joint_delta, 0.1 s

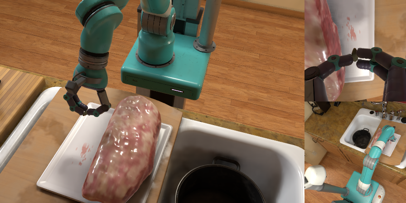R joints 3 26 70 -26 77 70, 556 -38 1056, 32 -8 -94, -5 -100 7, 3, tips 0 -10 108, 10 8 109, -10 7 109. Torso joints 504. Camera 975 208 1609, -67 -15 -73, -27 96 5

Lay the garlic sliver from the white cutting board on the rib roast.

R469459539491475541497t500503498i500497499m500497499
